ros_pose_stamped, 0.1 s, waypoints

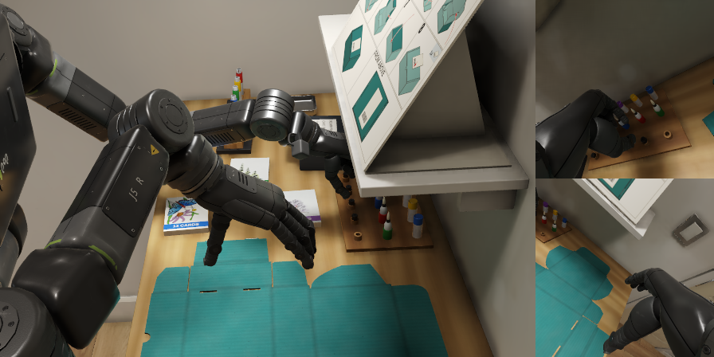R 408 -201 261, 0 0 -100, 100 0 0, 96, tips 15 -12 123, 21 106 124, 4 106 125, -13 107 122, -28 104 102. L 612 180 86, 23 -2 -97, -97 -12 -22, 10, tips 15 -29 124, 15 -65 125, 7 -43 74, -10 -40 66, -21 -39 59. Base. Camera 384 -882 807, 5 84 -54, 99 -9 -5
right_pose: {position: {x: 0.4079, y: -0.2008, z: 0.2611}, orientation: {x: 0.707, y: 0.707, z: 0.002, w: 0.000}}
right_gripper: {position: 0.0960}
right_thumb: {thumb_x: 0.0149, thumb_y: -0.0121, thumb_z: 0.1231}
right_index: {index_x: 0.0211, index_y: 0.1057, index_z: 0.1242}
right_middle: {middle_x: 0.0039, middle_y: 0.1063, middle_z: 0.1253}
right_ring: {ring_x: -0.0125, ring_y: 0.1067, ring_z: 0.1216}
right_little: {little_x: -0.0281, little_y: 0.1044, little_z: 0.1022}
left_pose: {position: {x: 0.6116, y: 0.1799, z: 0.0855}, orientation: {x: -0.742, y: 0.661, z: -0.091, w: 0.069}}
left_gripper: {position: 0.0103}
left_thumb: {thumb_x: 0.0150, thumb_y: -0.0287, thumb_z: 0.1243}
left_index: {index_x: 0.0153, index_y: -0.0649, index_z: 0.1251}
left_middle: {middle_x: 0.0066, middle_y: -0.0432, middle_z: 0.0743}
left_ring: {ring_x: -0.0096, ring_y: -0.0405, ring_z: 0.0662}
left_little: {little_x: -0.0215, little_y: -0.0394, little_z: 0.0593}
base: {forward: 0.0000, left: 0.0000, turn_left: 0.000}

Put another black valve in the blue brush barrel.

right_pose: {position: {x: 0.4079, y: -0.2005, z: 0.2612}, orientation: {x: 0.707, y: 0.707, z: -0.001, w: -0.001}}
left_pose: {position: {x: 0.6119, y: 0.1791, z: 0.0590}, orientation: {x: -0.746, y: 0.664, z: -0.046, w: 0.037}}
left_gripper: {position: 0.0089}
left_thumb: {thumb_x: 0.0151, thumb_y: -0.0286, thumb_z: 0.1243}
left_index: {index_x: 0.0152, index_y: -0.0651, index_z: 0.1250}
left_middle: {middle_x: 0.0066, middle_y: -0.0434, middle_z: 0.0734}
left_ring: {ring_x: -0.0097, ring_y: -0.0402, ring_z: 0.0655}
left_little: {little_x: -0.0213, little_y: -0.0394, little_z: 0.0594}
base: {forward: 0.0001, left: 0.0002, turn_left: 0.000}
